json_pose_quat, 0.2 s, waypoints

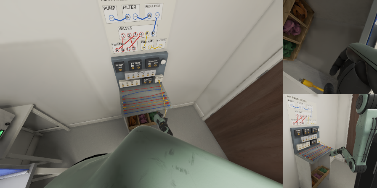R 45 -523 750, -26 -81 -53, 96 -16 -22, 11, tips 22 35 128, 23 77 131, 8 53 89, -14 49 79. Base. Head -65 52. Camera 62 -68 1625, 26 -56 -79, -91 -42 0
{"arm": {"position": [0.045, -0.523, 0.750], "rotation": [0.232, 0.633, 0.604, -0.426], "gripper": 0.011, "thumb": [0.022, 0.035, 0.128], "index": [0.023, 0.077, 0.131], "middle": [0.008, 0.053, 0.089], "ring": [-0.014, 0.049, 0.079]}, "base": [0.000, 0.000, 0.000], "head": [-1.143, 0.907]}

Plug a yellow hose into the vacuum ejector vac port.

{"arm": {"position": [0.019, -0.527, 0.733], "rotation": [0.271, 0.625, 0.593, -0.430], "index": [0.023, 0.077, 0.130], "middle": [0.008, 0.052, 0.089]}, "head": [-1.141, 0.907]}
